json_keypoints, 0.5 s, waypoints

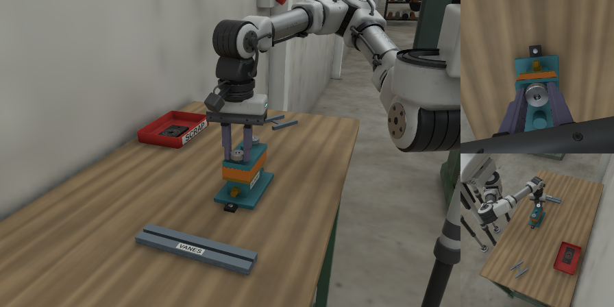R 571 38 990, 0 0 -100, 99 13 0, 28. Base. Camera 321 667 1316, 35 -83 -43, -92 -38 -2
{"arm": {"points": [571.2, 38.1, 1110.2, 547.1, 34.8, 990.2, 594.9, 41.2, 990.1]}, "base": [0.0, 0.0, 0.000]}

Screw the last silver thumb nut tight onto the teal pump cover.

{"arm": {"points": [571.2, 37.4, 1110.2, 541.6, 33.4, 990.2, 600.3, 41.2, 990.1]}, "base": [0.0, -0.1, 0.000]}
